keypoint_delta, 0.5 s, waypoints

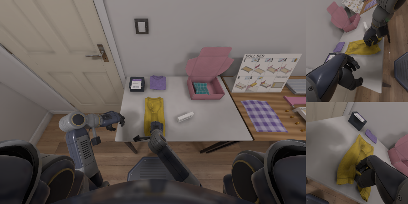R 6 693 232, 0 100 4, 0 -4 100, 0, tips 17 44 121, 21 59 123, 4 58 123, -13 59 122, -28 61 110. L -199 574 219, 0 100 0, -77 0 -64, 30, tips 15 -24 124, 21 -69 125, 4 -70 125, -13 -69 121, -28 -72 110. Base. Head 0 56. Camera 1486, 0 83 56, 100 0 0

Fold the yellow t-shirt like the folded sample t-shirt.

R500504505500500497500500497t501519491i499487496m501494499r500497500l501497500 L500500500496500498503501504t500500500i500501500m500501500r500500500l500501500 B500500500
